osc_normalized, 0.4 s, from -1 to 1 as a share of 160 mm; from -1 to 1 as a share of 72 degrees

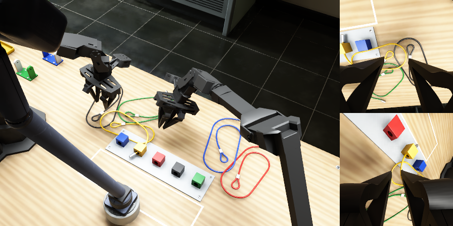R 272 21 76, -41 33 -85, -58 62 52, 16. L 230 218 113, -5 0 -100, 26 97 -2, 43. Camera -313 -285 893, 59 28 -75, 47 -88 3

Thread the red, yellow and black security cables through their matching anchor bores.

[0.184, -0.520, 0.169, 0.001, -0.134, 0.193, 0.52, -0.261, -0.529, -0.109, 0.000, 0.033, 0.023, 0.11]
